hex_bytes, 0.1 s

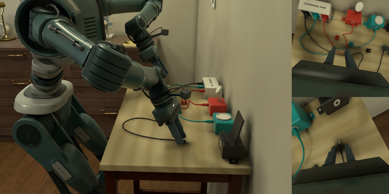R 100 478 831, 41 90 -15, -33 -1 -94, 27. L 65 362 1128, 52 85 -8, -15 -1 -99, 30. Base. Camera 496, -1 38 93, 100 2 0

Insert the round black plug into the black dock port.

7FB804812800800800C12800800800800800800BA6800800800
